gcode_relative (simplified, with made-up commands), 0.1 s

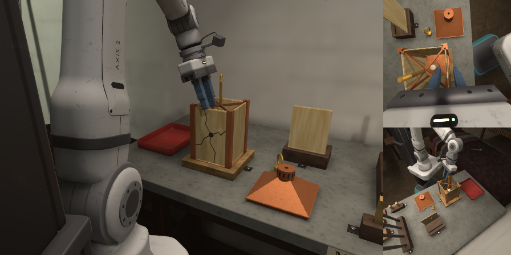R 463 -138 925, -14 -31 -94, -91 41 0, 29. Camera -267 -188 1137, 92 12 -36, 13 -99 -1

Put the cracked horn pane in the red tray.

G91 G1 X0.0 Y0.0 Z-6.4
